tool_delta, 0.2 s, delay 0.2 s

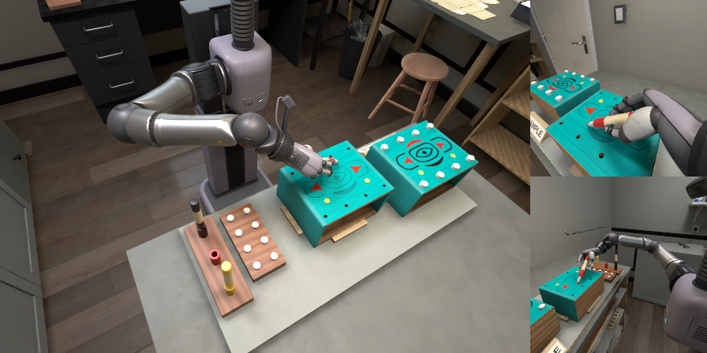R 159 511 429, 58 66 48, 64 0 -77, 12, tips 12 25 104, 19 50 105, 5 49 106, -9 37 47. Base. Camera 708, 4 80 60, 100 -4 0

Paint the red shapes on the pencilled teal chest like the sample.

R493500502500500500488t501514496i499491497m500495498 B500500500
